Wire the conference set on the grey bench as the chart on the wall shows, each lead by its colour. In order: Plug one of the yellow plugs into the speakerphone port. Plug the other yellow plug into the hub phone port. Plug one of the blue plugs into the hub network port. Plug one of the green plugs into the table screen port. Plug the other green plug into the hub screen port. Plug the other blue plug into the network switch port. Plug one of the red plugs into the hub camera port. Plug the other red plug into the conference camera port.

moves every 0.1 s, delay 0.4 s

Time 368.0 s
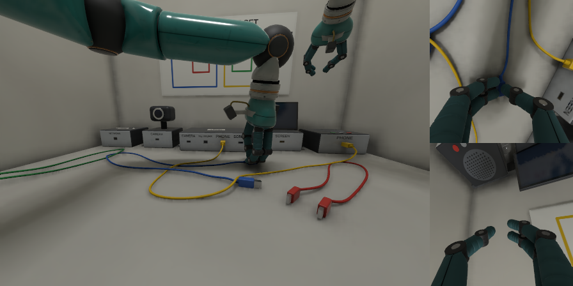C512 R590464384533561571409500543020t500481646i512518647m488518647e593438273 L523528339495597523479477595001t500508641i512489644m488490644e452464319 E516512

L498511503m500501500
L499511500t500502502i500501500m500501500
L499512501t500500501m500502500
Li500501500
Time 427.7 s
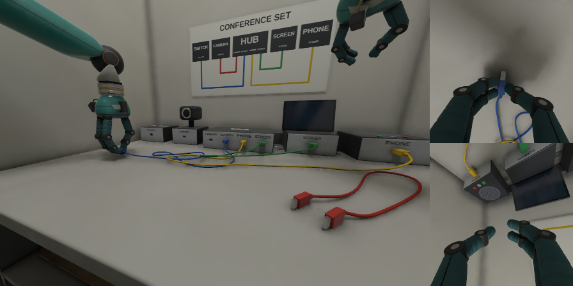C512 R588466345558562553433500574020t500481645i512518647m488518647e581424245 L429527354500600500528500596007t500513646i512490647m488488647e386441298 E538512

Lt500503500i500497500m500497500
Lt500504500i500496500m500496500
Lt500506500i500492499m500494500
Lt500504499i500495499
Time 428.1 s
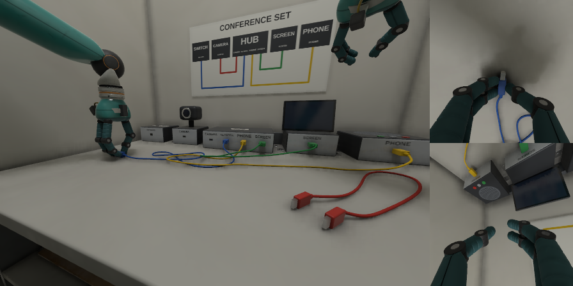C512 R588466345558562553433500574020t500481645i512518647m488518647e581424245 L429528354500600500529500596010t500515646i512488648m488487647e386441299 E538512

Lt500502499
hold
L500499500
L500492500
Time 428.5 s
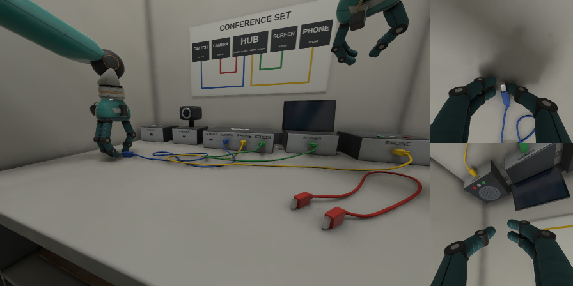C512 R588466345558562553433500574020t500481645i512518647m488518647e581424245 L429528354500600500529500596021t500520646i512482647m488482647e386441299 E538512

L500484500500499500500m500501499
L500481500499493500500t500497499i500503499m500504498
L501483500499485500500t500499501i500501500m500501500
L501491501498478501500t500497499i500503499m500503499
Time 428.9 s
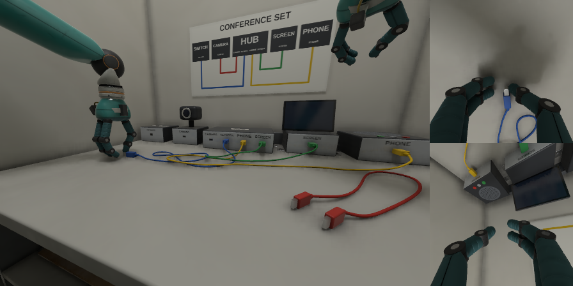C512 R588466345558562553433500574020t500481645i512518647m488518647e581424245 L429528354500600500529500596023t500521645i512481647m488480647e386441299 E538512

L500498501498473502500t500494498i500505499m500505499
L500500501498471502500t500500501i500499500m500499500e502504505
L500500500497471502500t500502501i500498501
L500499500497470503500
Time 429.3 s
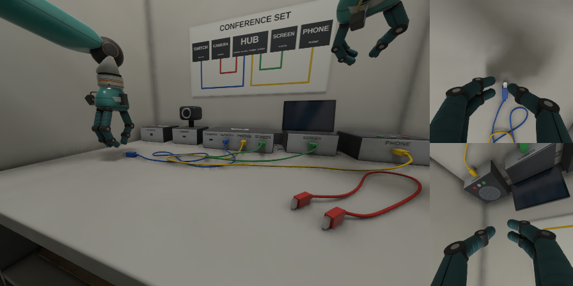C512 R588466345558562553433500574020t500481645i512518647m488518647e581424245 L429521354500600499514501599020t500520645i512482646m488482646e386440297 E538512

L500497500498470503500
L500496500498471503500
L500495501498471504500
L501495501498471504500
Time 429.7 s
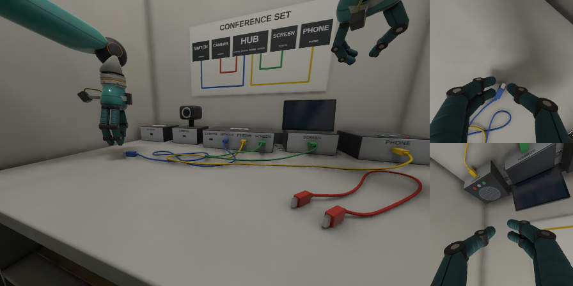C512 R588466345558562553433500574020t500481645i512518647m488518647e581424245 L429520354498600494471506595019t500519645i512482646m488483646e387441299 E538512

L501496501499471504500
L501496501499471505500
L502496501498471505500
L503497502498471505500
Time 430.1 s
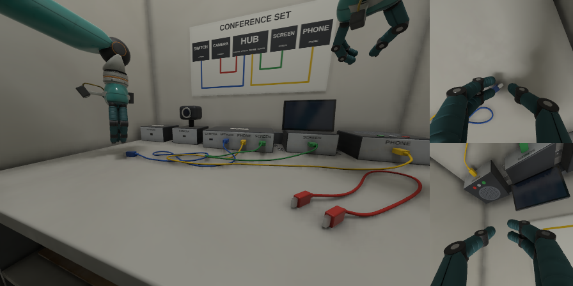C512 R588465345558562553433500574020t500481645i512518647m488518647e581424245 L429518354497599489432506573021t500519645i512482647m488482646e388441301 E538512

L503498502499471506500
L504500503499471507500
L504501503499471507500
L504502503499471506500
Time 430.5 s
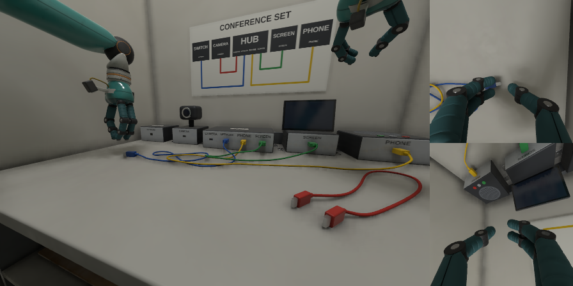C512 R588465345558562553433500574020t500481645i512518647m488518647e581424245 L429516354496599485407502537021t500520645i512482647m488482646e389441303 E538512

L503502503500471507500
L503503502500471507500
L503504502499471508500
L502504502499471508500
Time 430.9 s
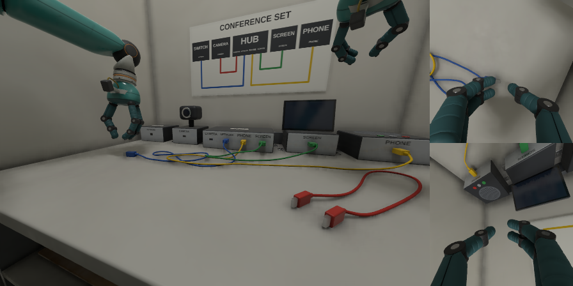C512 R588466345558562553433500574020t500481645i512518647m488518647e581424245 L431516355494598480400493495021t500520645i512482647m488482646e391443307 E538512

L502504502500472508500
L501505501500472509500
L501505500500472509500
L500505500500471509500
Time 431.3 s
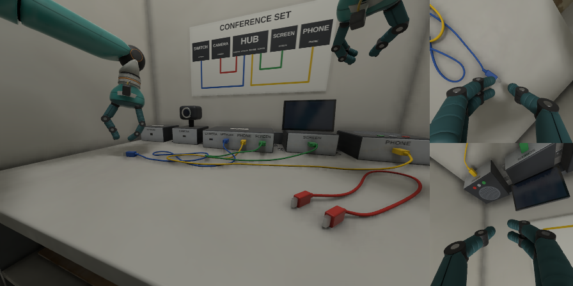C512 R588465345558562553433500574020t500481645i512518647m488518647e581424245 L432518356492597475413481454021t500520645i512482647m488482646e393445311 E538512

L500504500500473509500
L500504500500478508500
L500503501500484506500
L500502500500491503500
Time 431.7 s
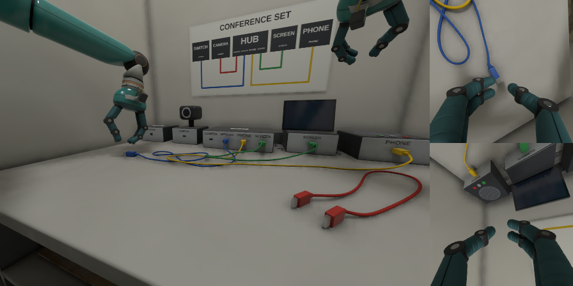C512 R588465345558562553433500574020t500481645i512518647m488518647e581424245 L433520357491596472443472423021t500520645i512482647m488482646e395447313 E538512

hold
hold
hold
L508506501500495500500t500499499i500502499
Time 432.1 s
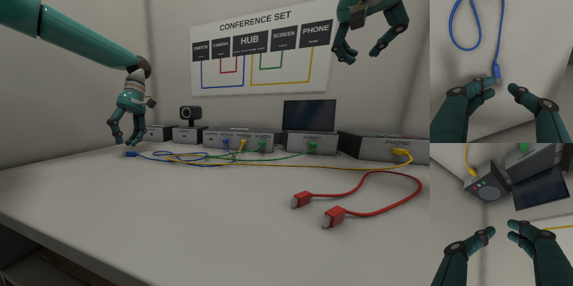C512 R588465345558562553433500574020t500481645i512518647m488518647e581424245 L433521357490594468472467410021t500520645i512482647m488482646e396449315 E538512

L515512502500490500500t500493498i500506498m500505499
L515513502499489500500t500499500i500502500m500501500
L511510502499490500500t500493498i500505499m500505499
L506508501500494500500t500500501i500500501m500501501
L502508499t500496499i500503499m500503499
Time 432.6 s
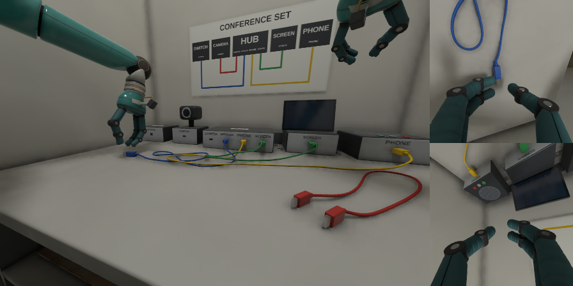C512 R588465345558562553433500574020t500481645i512518647m488518647e581424245 L434522357491594468475467409020t500519645i512482647m488482646e397449316 E538512

L499506497t500502502i500499501m500500501
L499503495501500500500
L499503493502500500500t500503502i500498501m500499501
L498503493503500500500t500504502
